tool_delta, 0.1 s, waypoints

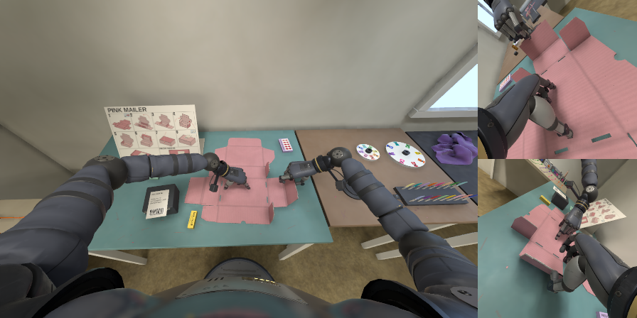R 220 614 345, -19 98 0, -98 -19 2, 28, tips 16 17 106, 16 77 108, 6 44 74, -10 40 66, -22 39 60. L -4 685 362, 2 100 1, -100 2 -1, 70, tips 14 13 122, 14 -100 125, 6 -44 73, -10 -40 65, -22 -39 59. Base. Head 2 52. Camera 1498, 0 79 62, 100 0 0

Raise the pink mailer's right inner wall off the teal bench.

R498567477500500501499t499500499i500500500m500500499r500499500l501500499 L502501508498501500497t501495502i501498499m500500500r500500500l500500500 B500500500 E499500
